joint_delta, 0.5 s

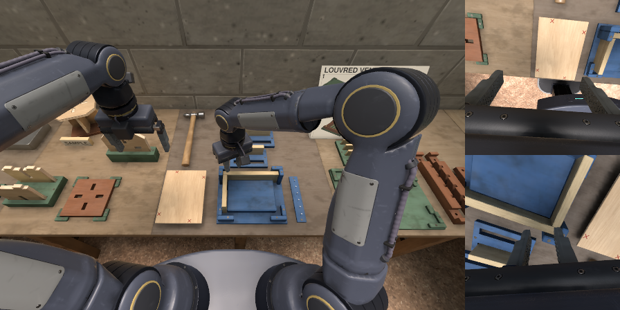R joints -30 40 3 97 -23 57 21, 425 0 130, -1 0 -100, -43 90 0, 32. L joints -10 4 1 101 -20 80 15, 381 232 286, 0 0 -100, 0 -100 0, 110. Torso joints 514. Base. Head 0 53. Camera 46 1 699, 60 0 -80, 0 -100 0

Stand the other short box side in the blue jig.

R579529542432461532254500 B500500500
